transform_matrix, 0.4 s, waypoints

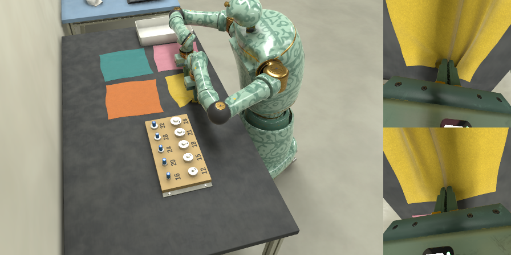R 448 -106 14, 0 0 -100, 100 1 0, 2. L 444 81 15, 0 0 -100, -100 -2 0, 3. Base. Camera 782 1254 1078, -18 -67 -72, -97 26 0
right matrix: -0.013 1.000 0.002 0.448 1.000 0.013 0.000 -0.106 0.000 0.002 -1.000 0.014; gripper: 0.002
left matrix: 0.020 -1.000 0.000 0.444 -1.000 -0.020 0.001 0.081 -0.001 0.000 -1.000 0.015; gripper: 0.003
base: 0.000 0.000 0.000

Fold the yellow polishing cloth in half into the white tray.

right matrix: -0.017 1.000 0.002 0.448 1.000 0.017 0.001 -0.105 0.001 0.002 -1.000 0.048; gripper: 0.004
left matrix: 0.018 -1.000 0.000 0.446 -1.000 -0.018 0.002 0.081 -0.002 0.000 -1.000 0.048; gripper: 0.005
